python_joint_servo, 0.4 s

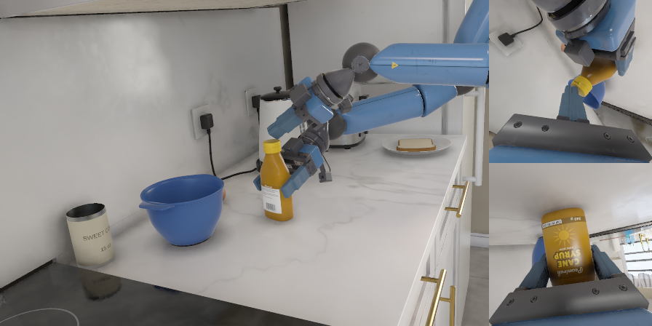R joints 11 21 61 60 -39 -71, 728 -224 76, 82 39 -42, -42 91 0, 75. L joints -35 41 54 -1 -41 44, 708 -229 195, 67 -47 -57, 10 82 -56, 0. Torso joints 817. Camera 1008 679 408, -23 -93 -28, -96 27 -11
right.servo_j([0.200, 0.369, 1.060, 1.045, -0.676, -1.233])
right.gripper.move(0.075)
left.servo_j([-0.619, 0.722, 0.949, -0.015, -0.709, 0.767])
left.gripper.move(0.000)
torso.move(0.817)

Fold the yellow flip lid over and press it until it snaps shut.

right.servo_j([0.201, 0.368, 1.062, 1.042, -0.676, -1.233])
right.gripper.move(0.069)
left.servo_j([-0.619, 0.727, 1.011, -0.015, -0.779, 0.765])
left.gripper.move(0.005)
